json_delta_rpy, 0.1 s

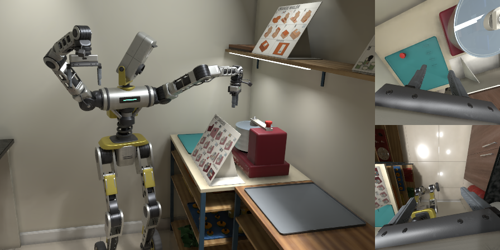R 402 -280 518, 0 0 -100, 0 -100 0, 110. L 186 644 306, 0 0 -100, 67 -74 0, 53. Base. Camera 1892 -512 749, -86 42 -27, 43 90 2

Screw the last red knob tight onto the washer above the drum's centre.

{"left": {"position": {"x": -16.0, "y": 7.5, "z": -13.6}, "rotation": {"roll": -0.1, "pitch": -0.1, "yaw": 1.3}}, "base": {"forward": -0.3, "left": 0.0, "turn_left": 0.0}}
